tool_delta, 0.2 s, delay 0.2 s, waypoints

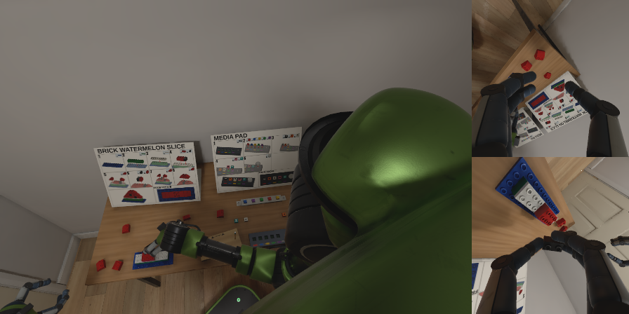R -310 838 225, -68 72 -15, -27 -43 -86, 17, tips 0 -18 145, 12 10 143, -12 24 147. L -560 770 77, -2 77 64, -73 -45 51, 45, tips 0 32 145, 12 -30 147, -12 -31 147. Base. Camera 1815, 0 79 61, 100 0 0

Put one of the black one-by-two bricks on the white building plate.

R514498505507528464485t500509497i500500500m500482494 L500500500t500501500i500500500m500500500 B500500500
